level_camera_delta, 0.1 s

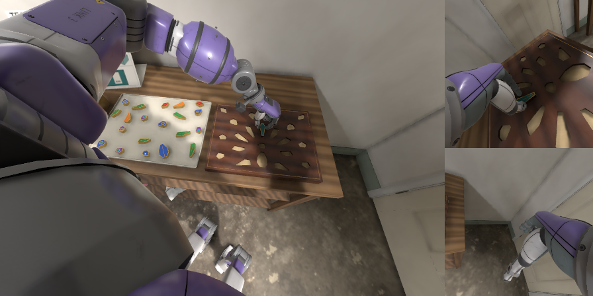R 478 177 -31, 0 100 0, 73 -1 68, 96, tips 15 -12 123, 21 106 124, 4 106 125, -13 107 122. L 158 463 343, 0 100 -1, -99 0 10, 8, tips 15 -31 124, 16 -63 125, 7 -45 63, -10 -43 56. Base. Head 37 62. Camera 519, 0 88 47, 100 0 0

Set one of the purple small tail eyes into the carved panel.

R500500500 L482489497500502500512t500511500i499489500m500503504r500501505 E499500
